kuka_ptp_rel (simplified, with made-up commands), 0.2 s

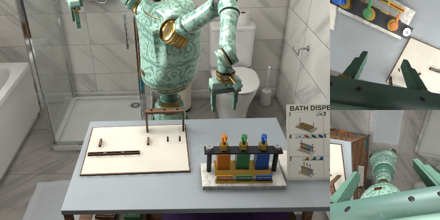R joints 133 27 -103 90 -96 118 -159, 443 -119 439, 0 0 -100, 0 -100 0, 110. L joints 38 143 -84 94 -63 71 0, 44 687 287, 0 0 -100, 98 -20 0, 70. Torso joints 386. Base. Camera 668 1741 1032, -29 -80 -53, -93 36 -3

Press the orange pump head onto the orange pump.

R: PTP_REL {A1 0.04, A2 -0.02, A3 -0.02, A4 -0.09, A5 0.01, A6 0.05, A7 -0.10}
L: PTP_REL {A1 0.14, A2 1.52, A3 0.02, A4 1.69, A5 -0.03, A6 -0.08, A7 0.24}
